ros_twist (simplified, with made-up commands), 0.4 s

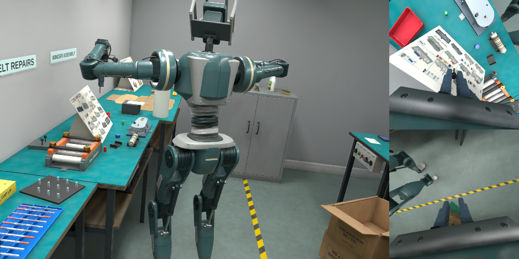R 339 -299 245, 0 0 -100, 87 -50 0, 22. L 476 399 275, 0 0 -100, -99 -16 0, 12. Base. Camera -1367 730 644, 85 -43 -30, -42 -90 12

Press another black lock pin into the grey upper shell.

right_twist: {linear: {x: 0.000, y: 0.000, z: 0.000}, angular: {x: 0.00, y: 0.00, z: 0.00}}
right_gripper: {position: 0.022}
left_twist: {linear: {x: 0.064, y: -0.204, z: -0.097}, angular: {x: -0.01, y: 0.01, z: 0.13}}
left_gripper: {position: 0.008}
cmd_vel: {linear: {x: 0.000, y: 0.000}, angular: {z: 0.000}}
